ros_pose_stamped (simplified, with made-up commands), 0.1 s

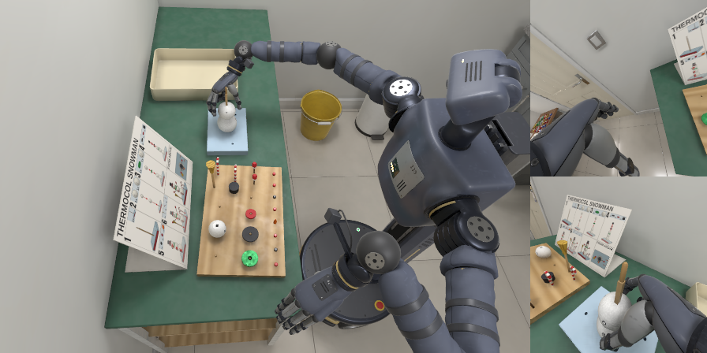R 592 -450 135, -12 46 -88, 96 27 1, 87, tips 15 -4 124, 24 98 126, 6 98 126, -10 41 65, -22 39 59. L 462 315 349, 0 0 -100, -92 -38 0, 96, tips 15 12 123, 21 -106 124, 4 -106 125, -13 -107 122, -28 -104 102. Base. Camera 619 469 1090, -12 -53 -84, -99 11 7
right_pose: {position: {x: 0.5921, y: -0.4501, z: 0.1349}, orientation: {x: -0.586, y: -0.771, z: -0.153, w: 0.195}}
right_gripper: {position: 0.0868}
right_thumb: {thumb_x: 0.0152, thumb_y: -0.0041, thumb_z: 0.1244}
right_index: {index_x: 0.0236, index_y: 0.0978, index_z: 0.1259}
right_middle: {middle_x: 0.0063, middle_y: 0.0977, middle_z: 0.1256}
right_ring: {ring_x: -0.0098, ring_y: 0.0409, ring_z: 0.0651}
right_little: {little_x: -0.0219, little_y: 0.0393, little_z: 0.0591}
left_pose: {position: {x: 0.4622, y: 0.3155, z: 0.3493}, orientation: {x: 0.831, y: -0.557, z: 0.000, w: 0.002}}
left_gripper: {position: 0.0960}
left_thumb: {thumb_x: 0.0151, thumb_y: 0.0120, thumb_z: 0.1231}
left_index: {index_x: 0.0211, index_y: -0.1057, index_z: 0.1242}
left_middle: {middle_x: 0.0040, middle_y: -0.1062, middle_z: 0.1253}
left_ring: {ring_x: -0.0125, ring_y: -0.1069, ring_z: 0.1215}
left_little: {little_x: -0.0281, little_y: -0.1044, little_z: 0.1022}
base: {forward: 0.0000, left: 0.0000, turn_left: 0.000}

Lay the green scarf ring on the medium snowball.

right_pose: {position: {x: 0.5944, y: -0.4569, z: 0.1487}, orientation: {x: -0.586, y: -0.771, z: -0.153, w: 0.195}}
right_gripper: {position: 0.0871}
right_thumb: {thumb_x: 0.0153, thumb_y: -0.0036, thumb_z: 0.1244}
right_index: {index_x: 0.0237, index_y: 0.0975, index_z: 0.1259}
right_middle: {middle_x: 0.0062, middle_y: 0.0974, middle_z: 0.1255}
right_ring: {ring_x: -0.0098, ring_y: 0.0403, ring_z: 0.0655}
right_little: {little_x: -0.0207, little_y: 0.0393, little_z: 0.0593}
left_pose: {position: {x: 0.4621, y: 0.3155, z: 0.3493}, orientation: {x: 0.831, y: -0.557, z: 0.000, w: 0.002}}
